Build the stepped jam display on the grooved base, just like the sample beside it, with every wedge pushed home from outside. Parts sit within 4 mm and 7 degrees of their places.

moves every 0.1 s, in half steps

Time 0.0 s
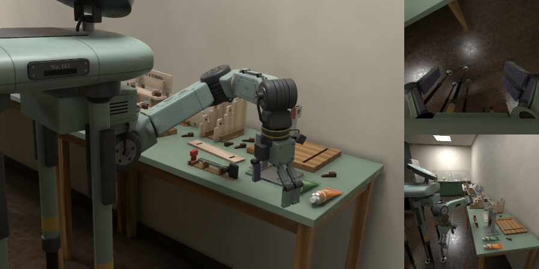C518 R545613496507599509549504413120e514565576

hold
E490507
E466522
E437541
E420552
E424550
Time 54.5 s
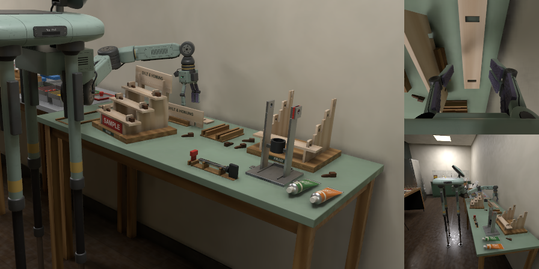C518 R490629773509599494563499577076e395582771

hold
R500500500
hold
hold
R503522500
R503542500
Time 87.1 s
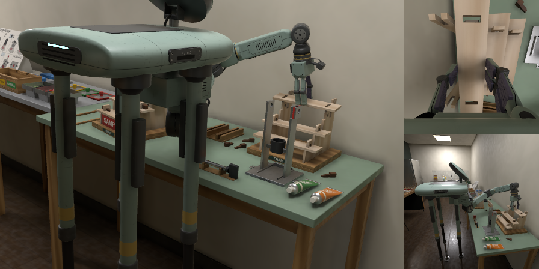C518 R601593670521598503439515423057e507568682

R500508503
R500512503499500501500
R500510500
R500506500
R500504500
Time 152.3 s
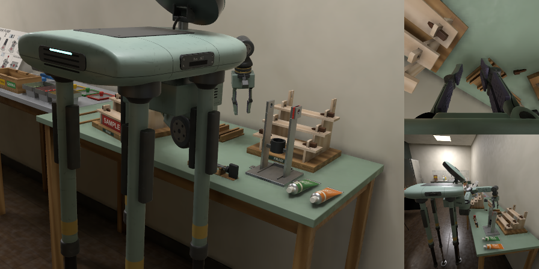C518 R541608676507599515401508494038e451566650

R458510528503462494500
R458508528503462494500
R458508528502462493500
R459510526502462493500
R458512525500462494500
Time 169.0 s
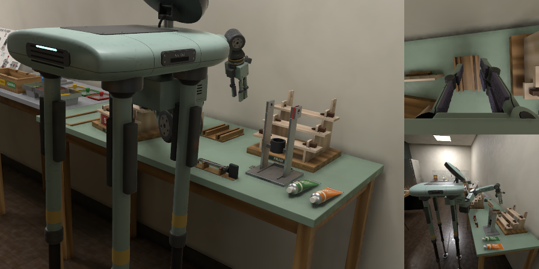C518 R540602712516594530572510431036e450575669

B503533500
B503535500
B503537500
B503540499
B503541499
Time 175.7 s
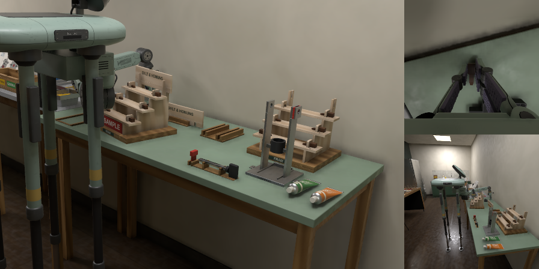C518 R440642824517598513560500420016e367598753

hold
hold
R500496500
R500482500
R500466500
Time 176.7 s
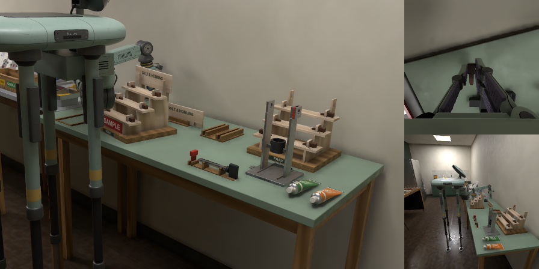C518 R440633823517598513560500420015e368593753

hold
R502464493503490500500
R508428485506478500500e497466494
R515408469510470499500
R524416458509466497500
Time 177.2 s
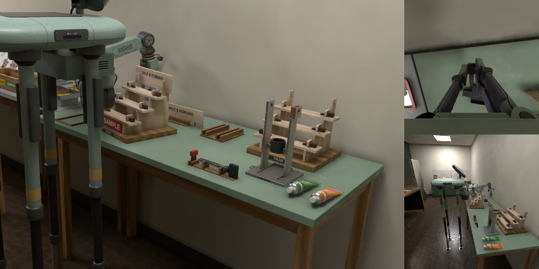C518 R442619819515597520572504431015e367588752

R531422449509462495500
R537432443507462493500
R540442441506462492500
R543448441503464489500
R547454439500464486500
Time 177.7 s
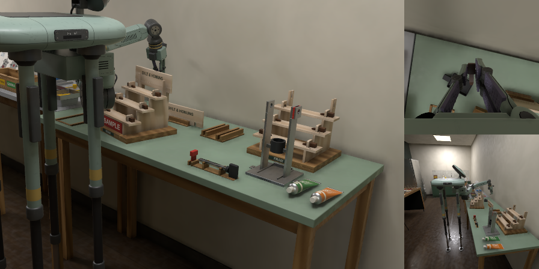C518 R452602804513594531591501459015e367576749

R552456435500464486500
R549464441498466489500
R541474450496472490500
R525486471496484493500
R510496490499494496500
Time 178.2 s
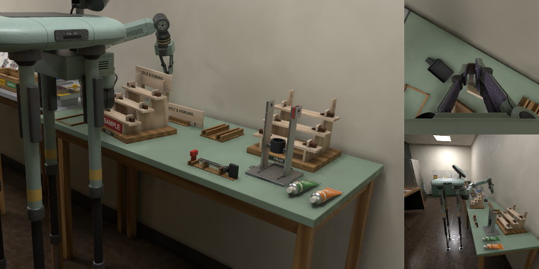C518 R462595792514594532598492481015e372569748

hold
R500500500
hold
B500497500
B500493500
B500487500
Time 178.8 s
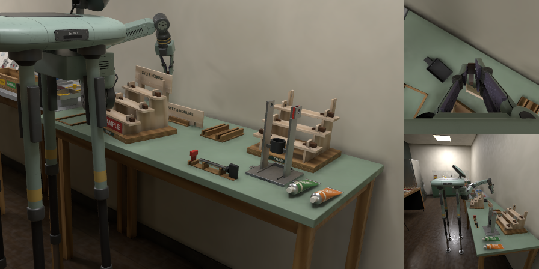C518 R463595791514594532598491482015e373569748

B500482500
B500476501
B500472501
B500468501
B499465501
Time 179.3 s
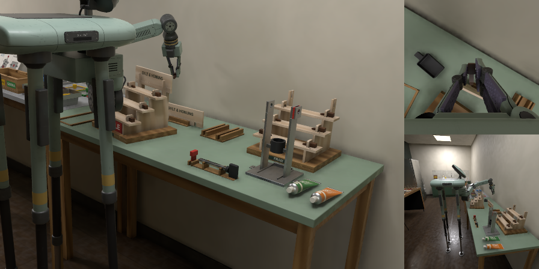C518 R472595783514593532598491482015e382569740

B499462501
B500459501
R500500500 B500457501
B500457501
B500456501
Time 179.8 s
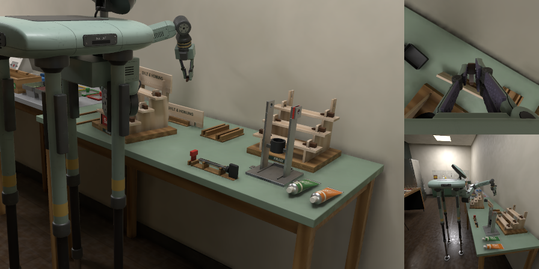C518 R488595770514594532598491482015e398569726

B500457501
B499456501
B499458501
B500460501
B500464501
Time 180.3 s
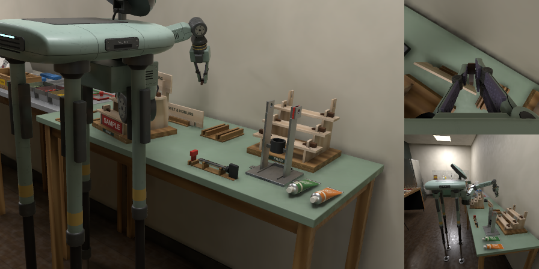C518 R505595756514593533598492482015e415569711

B500467501
B500471501
B500475501
B500479500
B500484500
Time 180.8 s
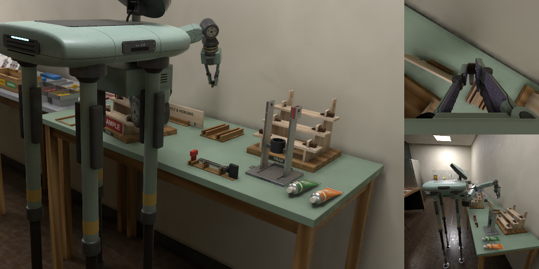C518 R516595747514593533598492483015e426569702

B500490500
B500495500
hold
hold
R519492480499490496500
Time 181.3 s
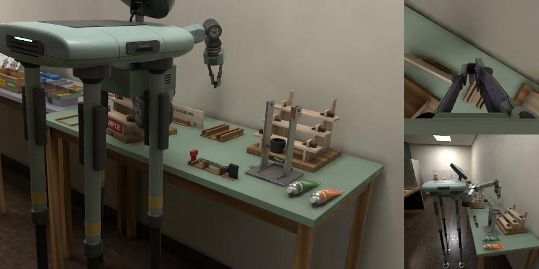C518 R518595745514593533598492483015e428569700

R537484458495478491500
R552478444493470490500
R557478440492468488500
R562482438491468490500
R564486436489468491500
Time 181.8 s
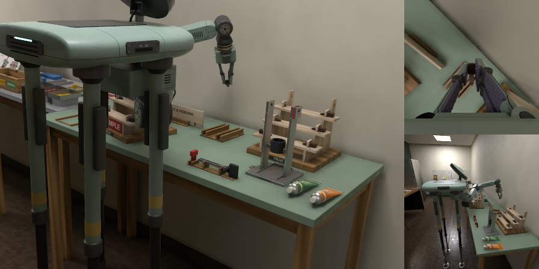C518 R531591731514594531598482508015e438563701

R565488435488466492500
R565490438489466494500e568480503
R567494439489466497500e582502512
R568498438487466498500e589500508
R569504439489466502500e587490497
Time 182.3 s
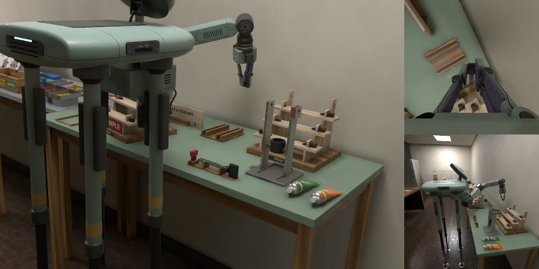C518 R549589715509597524590481540015e457559702

R568506441490466504500e590482489
R566510442490468507500
R566514445491468511500
R563520448494468514500
R560528450497468514500
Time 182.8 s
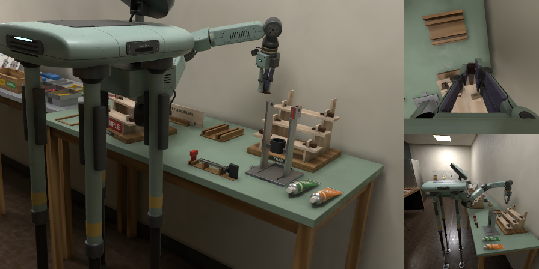C518 R566592700495598517575493566015e483555697

R553534457498472513500
R540536466498476513500
R522526483498486507500
hold
R500500500
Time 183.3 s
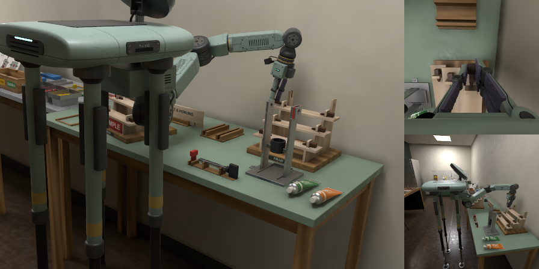C518 R575599692483598513562500578015e497557692

hold
hold
hold
hold
R504506496
R510512493500498500500
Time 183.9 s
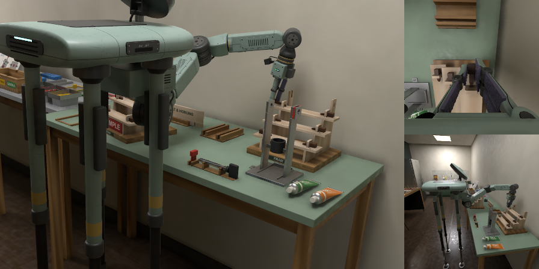C518 R575599692484598513562500578015e497557692

R515510489
R515504489500500500510
hold
R503500497
R500500500
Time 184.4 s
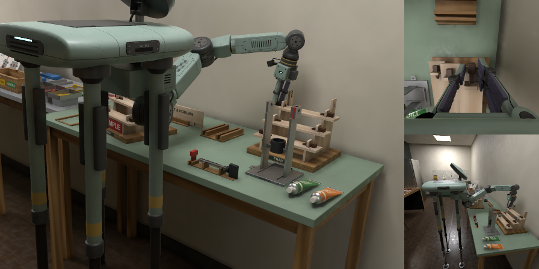C518 R578600690484598513562500578025e500558691

R499498499
R499482496497500497500
R500468494493500493500
R499472490489500485500
R498486486487500482500
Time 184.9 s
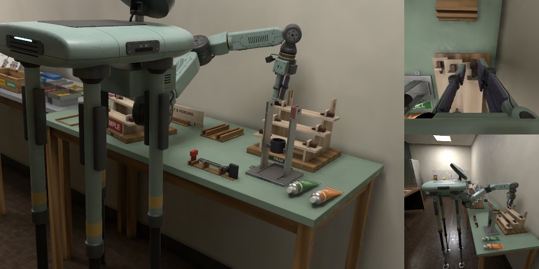C518 R578595688491599508562499578025e497557692

R498494486485502481500
R499496487487508485509
R500498492490544492500e489524518
R502498496494584497518
R501500499499602499500
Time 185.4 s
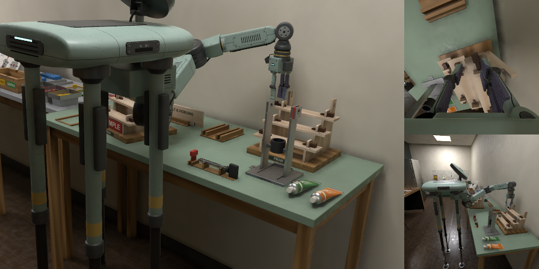C518 R577594686500600500584500555038e492561697

R500500500500606500515
R500500500501608501500
R501500501500606500515
R500502500500608500500
R500500500500600500500
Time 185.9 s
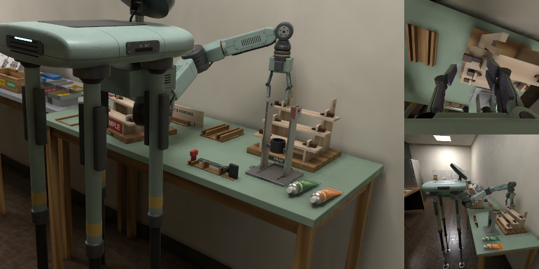C518 R578594686501600500588499453062e494566699

R500500500500564500500
R500500500500524500500
hold
hold
hold
R506508503
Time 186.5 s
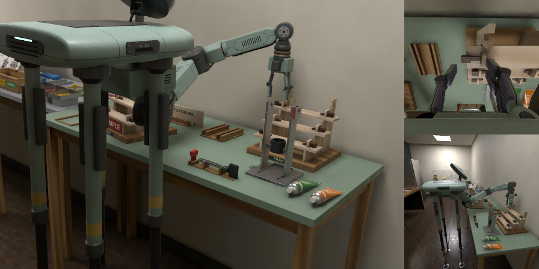C518 R577594686500600500578500437062e495568699

R510518508
R514524509e501498499
R512520508500500500488e497492497
R510510505
R506504500501500499478
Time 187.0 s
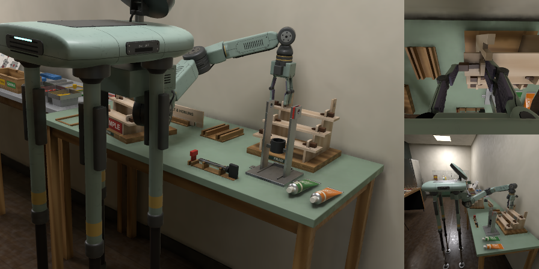C518 R580599688500600500578500438057e496568699

R507500496
R507500493500500500467
R510500493
R509502495
R504502496
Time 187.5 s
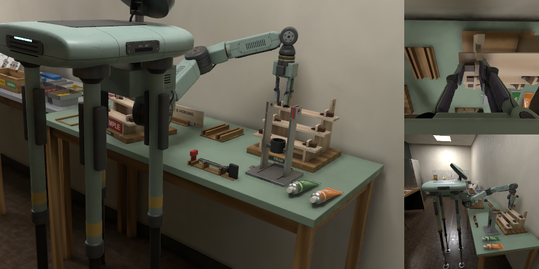C518 R582599686500600500578500438031e498567698

hold
hold
R500502500500500500508
hold
hold
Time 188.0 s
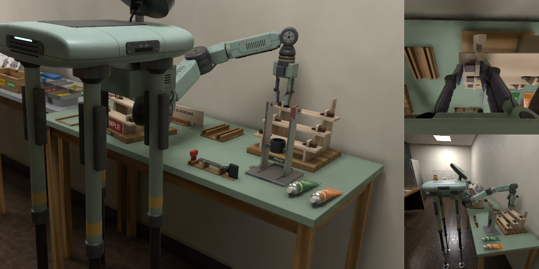C518 R582599686500600500578500438036e498567698

hold
R500496500
R500478500
R499460499
R493450493
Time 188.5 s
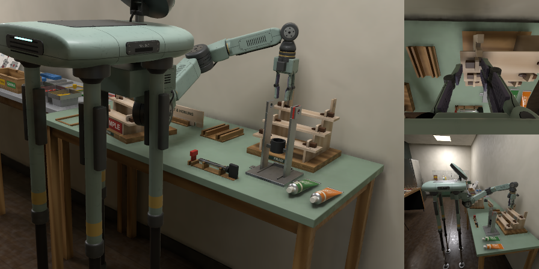C518 R582593686500600500578500438039e498565696

R489452491
R492470494
hold
hold
hold
hold
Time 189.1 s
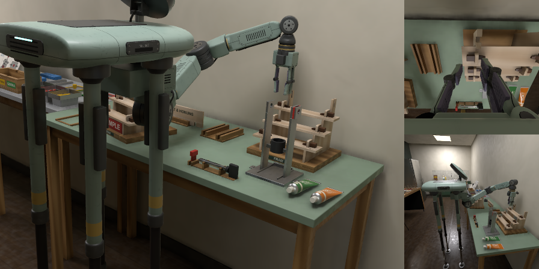C518 R581588685500600500578500438039e498562695

R499468501503508492500
R494438503505516485500
R490418501508520479500
R489422502511522476500
R487426504512524475500
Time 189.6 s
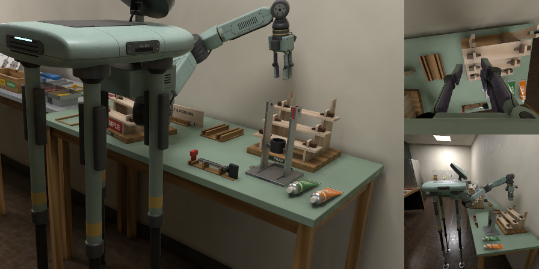C518 R579571686517598505567493426039e492556694

R484434506512524478500
R483440505515524481500
R481446503518526484497
R481454503519526485500
R478460506520528487500
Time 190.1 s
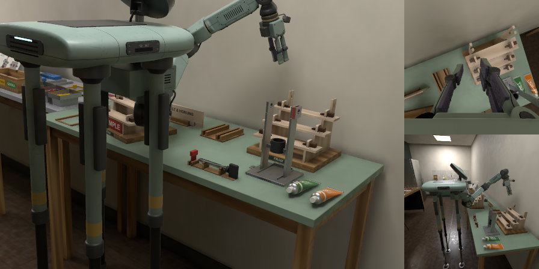C518 R574557687535593514546496411036e482552695

R478470506519528491500
R477480505519528494500
R476490503519528497500
R477500505518528499500e478516515
R481508503515526502500
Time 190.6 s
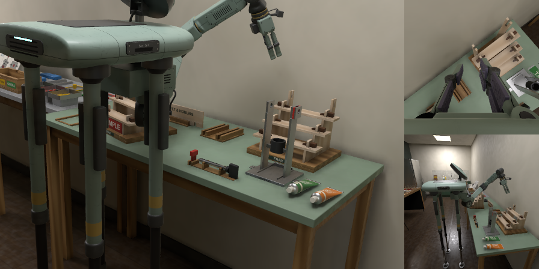C518 R568553688543588519522511403036e474553698

R484512504513522502500
R490508501507514502500
hold
hold
hold
hold
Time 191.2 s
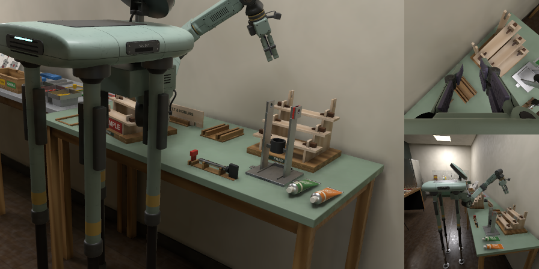C518 R566555688544588520514515402036e471556700

B500503500
B500507500
B500512500
B500516500
B500520500
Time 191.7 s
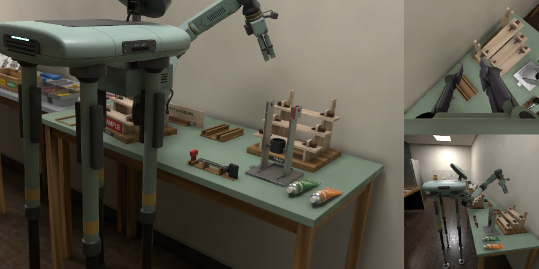C518 R563555691544588520514515402036e468556702

B500523500
B500526499
B500530499
B500533499
B500535500
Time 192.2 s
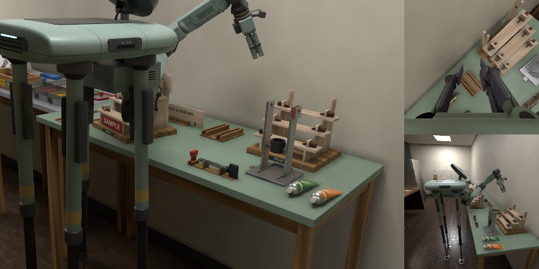C518 R552555699544588520514515402036e457556711

B500537500
B500540500
B500542499
B500544499
B500544500
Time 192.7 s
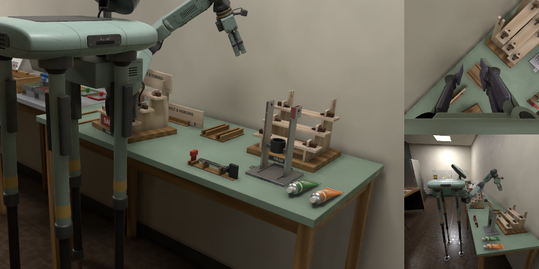C518 R536555713544588519514515402036e441556725

B500545500
B500545500
B500547499
B500546499
B500546499
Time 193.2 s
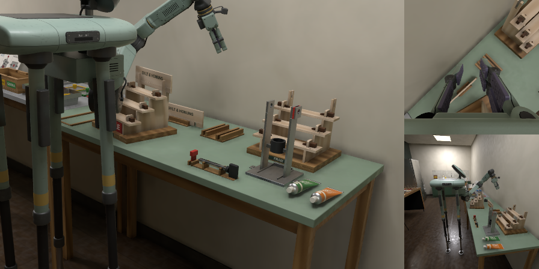C518 R517555728544588519513515402036e422556740

B500545500
B500543500
B500540500
B500539499
B500537499
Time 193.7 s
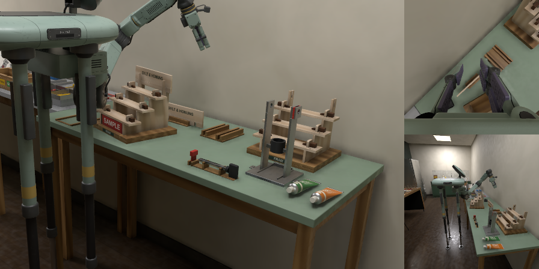C518 R500555741544588519513515402036e405556754

B500535499
B500531500
B500528500
B500524500
B500522500
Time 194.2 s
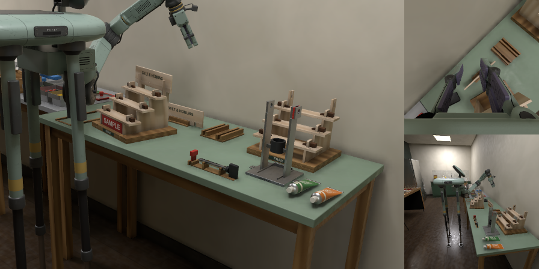C518 R488555751544588519513515402036e393556764

B500518500
B500514500
B500510500
B500506500
hold
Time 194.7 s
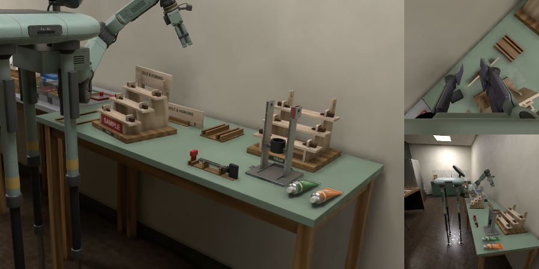C518 R482555756544588519513515402036e388556768

hold
R492516500506512503500
R481532504508524506500
R476550506507530507500
R474564505505534509497
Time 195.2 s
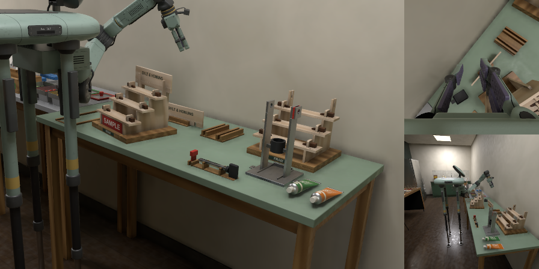C518 R479561756544588517499519402036e385560771

R474580502501538510500
R477588502498538510500e468562527
R482600501493536507500e461560523
R483604499488536505500
R486608497484536504500
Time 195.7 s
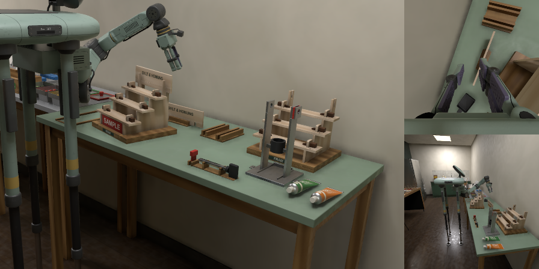C518 R474585757541591500465516408033e376578778

R490608495483534502500
R495608494480530499500
R497606491480528496500
R502600490482526495500
R506580489486520494500
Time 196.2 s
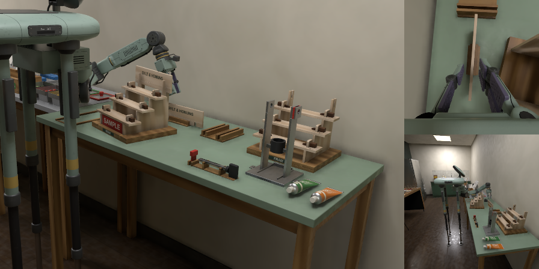C518 R473613755539588474441502419033e372605781

R506546492492512497500
R502514496
hold
hold
hold
hold
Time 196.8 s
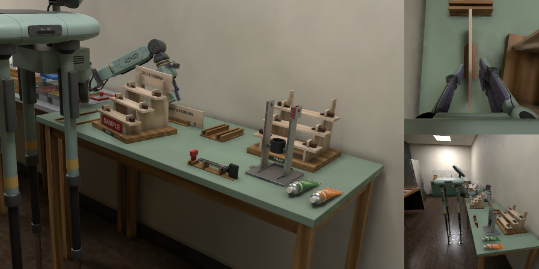C518 R473619753539587469437500423033e371611781

R513526493
R525552485499500499500
R529562481
R523548487
R517538489
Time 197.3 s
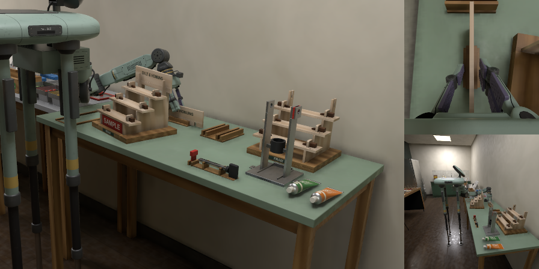C518 R478629750539586468437500423033e374616780

R515532489
R509520492
hold
hold
R500498500500500500468
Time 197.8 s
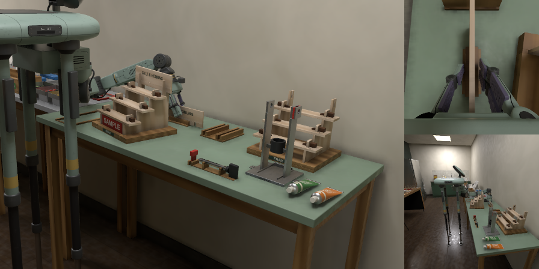C518 R480634749539586468437500422033e375619779

R500500500
hold
hold
hold
hold
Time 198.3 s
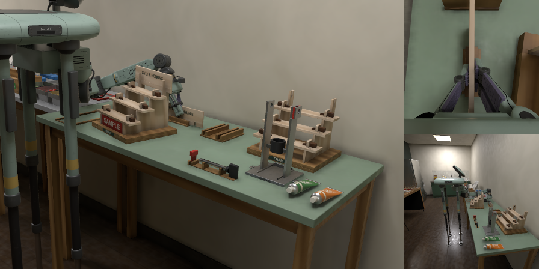C518 R480634749539586468437500422009e375619779

hold
hold
R500496500
R500480500e504494502
R500460500e511482503
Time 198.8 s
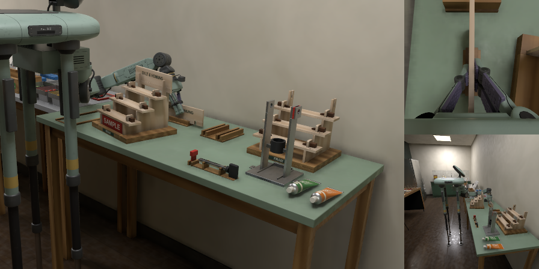C518 R480631749539586468437500422008e375618780

R500452500
R500456500
R499472501
hold
R500498500
hold
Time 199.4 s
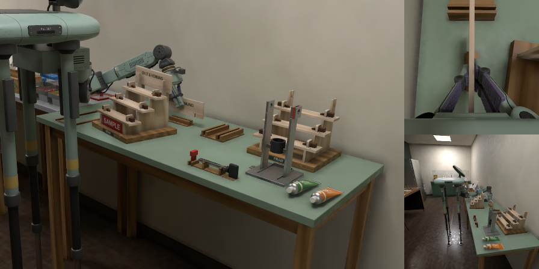C518 R480624749539586468437500422008e377613780

R501494499501500499500
R501462499507498499500
R504424499514496498500
R510396496523496495500
R519390494529494493500
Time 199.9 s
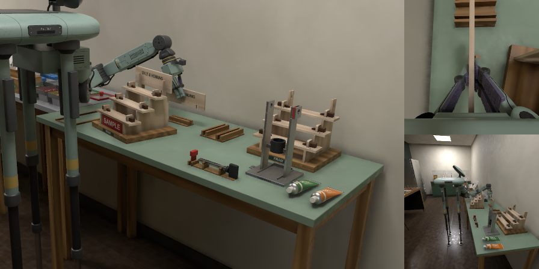C518 R481610749541588477438509422008e380601781

R526390490534492490500
R533390489536492489500
R542390486537492487500e543400476
R549398485534492487500
R557402482530494488500
